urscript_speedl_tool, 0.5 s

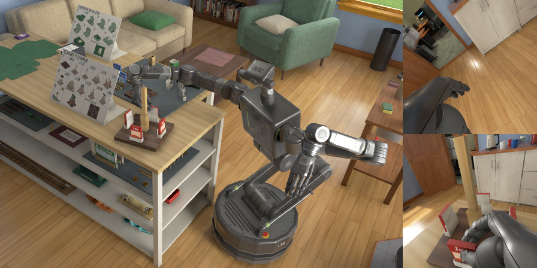R -194 1077 1626, 68 69 -26, -33 -3 -94, 8, tips 15 35 124, 24 58 126, 7 58 125, -10 43 56, -22 42 51. L 432 1010 1041, 0 100 0, 51 0 86, 96, tips 15 12 123, 21 -106 124, 4 -106 125, -13 -107 122, -28 -104 102. Base. Camera 1183, 4 60 80, 100 -7 0

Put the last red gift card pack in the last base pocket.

speedl(in_tool([0.000, 0.000, 0.000, 0.00, 0.00, 0.00]), a=5) # right
rq_move(215) # right
set_thumb([-0.002, -0.021, 0.005]) # right
set_index([0.002, 0.017, 0.003]) # right
set_middle([0.000, 0.015, 0.003]) # right
set_ring([0.000, 0.000, 0.000]) # right
set_little([0.000, 0.000, 0.000]) # right
speedl(in_tool([0.000, 0.000, 0.000, 0.00, 0.00, 0.00]), a=5) # left
rq_move(0) # left
set_thumb([0.000, 0.000, 0.000]) # left
set_index([0.000, 0.000, 0.000]) # left
set_middle([0.000, 0.000, 0.000]) # left
set_ring([0.000, 0.000, 0.000]) # left
set_little([0.000, 0.000, 0.000]) # left
set_base([0.000, 0.000, 0.000])
